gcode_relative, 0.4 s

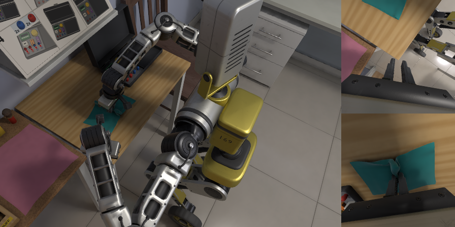R 401 124 16, 14 0 -99, -3 100 0, 6. L 269 322 82, 7 -18 -98, -94 -35 -1, 18. Base. Camera -42 586 939, 20 -52 -83, -87 -48 9

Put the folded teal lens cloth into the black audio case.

T1 G91 G1 X0.4 Y-0.8 Z28.7 A-0.1 B0.3 C0.1 S5.9
